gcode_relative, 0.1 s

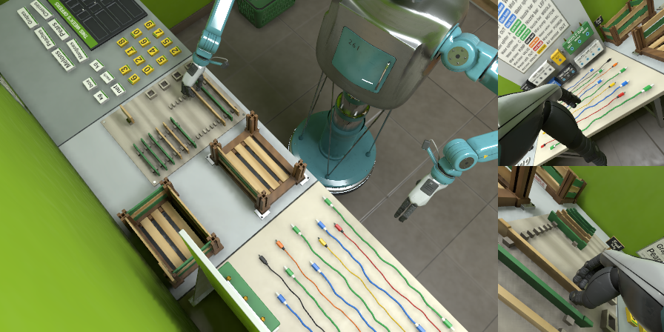R 466 -472 33, 0 0 -100, 99 -15 0, 15, tips 15 32 125, 24 62 125, 6 62 125. L 407 389 219, 0 0 -100, -100 0 0, 96, tips 15 12 123, 21 -106 124, 4 -106 125. Base. Camera 1031 268 1476, -29 -24 -92, -64 77 0

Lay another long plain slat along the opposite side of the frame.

T1 G91 G1 X0.1 Y0.1 Z-0.7 A0.0 B0.0 C0.0 S14.9
